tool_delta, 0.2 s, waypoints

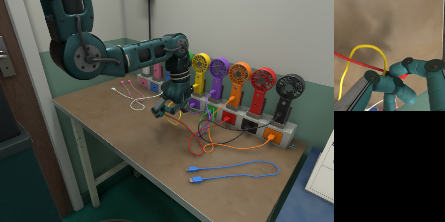R -14 378 610, -42 90 12, -87 -44 23, 15, tips 0 29 105, 8 5 134, -8 5 134. Base. Camera 439, 1 50 86, 100 -1 0

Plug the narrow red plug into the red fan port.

R515485487501489523485i491495493m509496493 B500500500
